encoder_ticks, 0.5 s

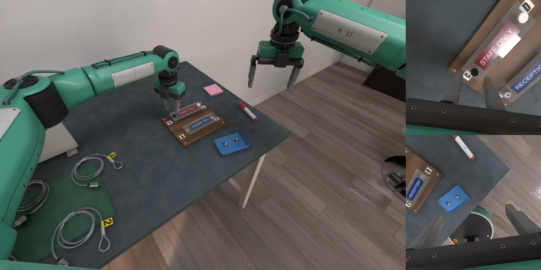R joints 100 30 -88 80 -83 98 -129, 675 -162 1049, 0 0 -100, 0 -100 0, 110. L joints 86 25 -91 65 88 -85 -161, 741 176 878, 0 0 -100, -36 -93 0, 36. Torso joints 587. Camera 137 6 1378, 68 5 -73, 8 -100 0
3181,2389,1046,2959,1103,3162,577,110,3025,2329,1008,2784,3049,1077,213,36,587

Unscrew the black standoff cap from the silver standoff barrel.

3181,2389,1046,2959,1103,3162,577,110,3022,2324,998,2778,3048,1084,195,34,587
